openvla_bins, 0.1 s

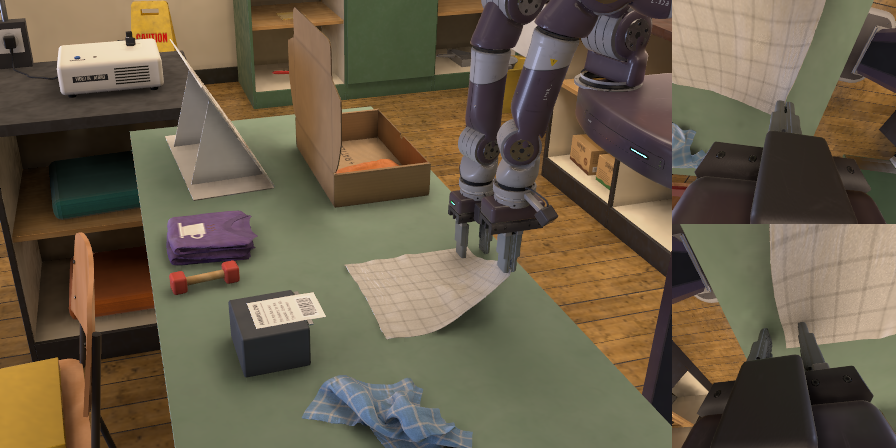R 273 48 1627, 2 88 47, -96 15 -25, 39. L 296 67 1408, 1 89 46, 97 -12 21, 2. Base. Camera 815, -1 -89 -47

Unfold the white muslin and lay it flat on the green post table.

128 128 128 128 128 128 108 128 127 128 128 128 128 0 128 128 128
